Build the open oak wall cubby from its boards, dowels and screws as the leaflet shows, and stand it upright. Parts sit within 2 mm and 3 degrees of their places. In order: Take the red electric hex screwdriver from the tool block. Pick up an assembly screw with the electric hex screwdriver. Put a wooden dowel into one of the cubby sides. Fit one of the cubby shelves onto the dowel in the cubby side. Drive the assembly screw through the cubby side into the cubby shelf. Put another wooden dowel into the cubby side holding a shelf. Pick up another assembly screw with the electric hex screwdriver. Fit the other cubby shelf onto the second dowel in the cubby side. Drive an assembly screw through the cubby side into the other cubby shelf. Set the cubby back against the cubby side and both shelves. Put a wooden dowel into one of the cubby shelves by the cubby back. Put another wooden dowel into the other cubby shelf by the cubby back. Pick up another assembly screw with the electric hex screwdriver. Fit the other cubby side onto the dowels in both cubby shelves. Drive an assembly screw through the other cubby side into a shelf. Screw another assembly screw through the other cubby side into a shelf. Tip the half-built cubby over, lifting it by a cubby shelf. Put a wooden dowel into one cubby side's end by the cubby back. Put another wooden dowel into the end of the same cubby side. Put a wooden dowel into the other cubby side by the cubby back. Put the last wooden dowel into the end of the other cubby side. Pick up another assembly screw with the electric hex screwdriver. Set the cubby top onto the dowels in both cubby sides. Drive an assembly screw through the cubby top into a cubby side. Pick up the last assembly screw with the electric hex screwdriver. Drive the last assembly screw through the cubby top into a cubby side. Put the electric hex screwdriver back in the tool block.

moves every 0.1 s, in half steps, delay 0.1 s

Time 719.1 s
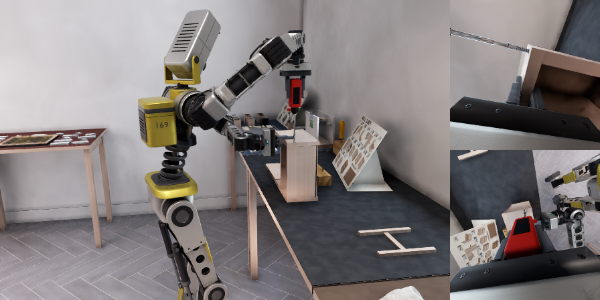C515 R561555635500600500401500489042e534511569 L563601651600500509500600500016e490596715

R500508500
R500512500
R500516500
R502520501
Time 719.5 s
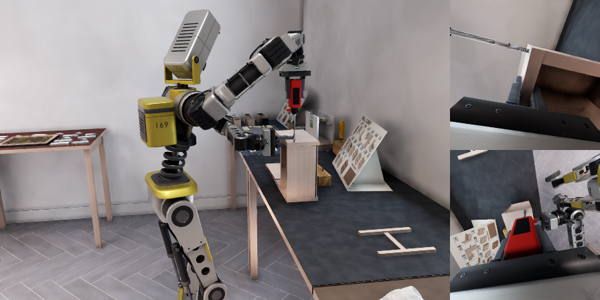C515 R560556635500600500401500489042e534512568 L563601651600500509500600500016e490596715

hold
R501520498
R501520498
R501520498
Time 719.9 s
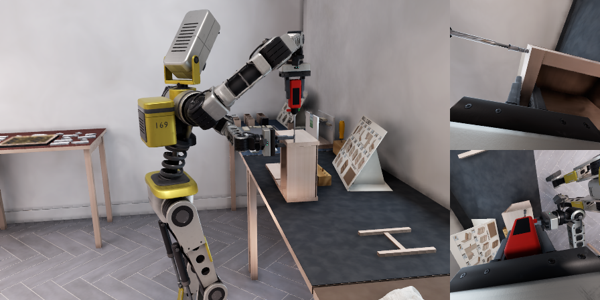C515 R560556635501600501401501488042e534512568 L563601651600500509500600500016e490596715

R501520498
R501520498
R502520501
hold
